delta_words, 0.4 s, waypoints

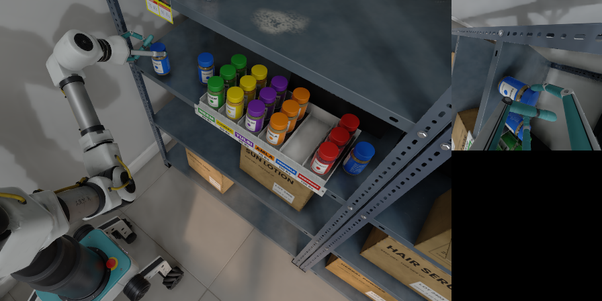R -242 683 803, 45 59 67, 53 -78 33, 65, tips 0 54 154, 16 8 200, -40 22 200. Base. Camera 1573, 0 85 52, 100 0 0

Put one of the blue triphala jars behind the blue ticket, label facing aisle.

R right 88 up 12 near 136 tipnear 1 cw 2 tipleft 1 close 15t500500500i487501497m513496498 B500500500
